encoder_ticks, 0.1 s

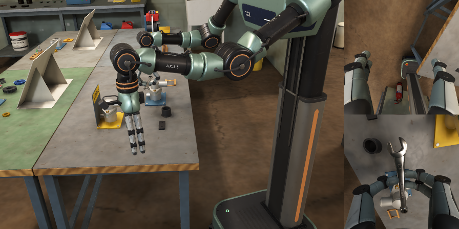R joints 9 31 88 31 -97 22, 465 -422 133, 1 1 -100, 92 -39 1, 8, tips 0 -14 129, 12 12 130, -12 12 129. L joints 52 0 53 0 -104 90, 657 238 258, 0 0 -100, 0 -100 0, 126, tips 0 75 145, 12 -74 147, -12 -74 147. Torso joints 851. Base. Camera 769 1051 745, -25 -85 -46, -95 30 -4
2150,2400,3053,2402,949,2297,8,0,-14,129,12,12,130,-12,12,129,2637,2048,2645,2047,862,3072,126,0,75,145,12,-74,147,-12,-74,147,851,0,0,2048

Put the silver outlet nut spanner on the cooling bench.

2215,2270,2955,2266,972,2166,0,0,-3,123,12,2,125,-12,0,123,2636,2048,2648,2047,860,3072,126,0,75,145,12,-74,147,-12,-74,147,851,0,0,2048
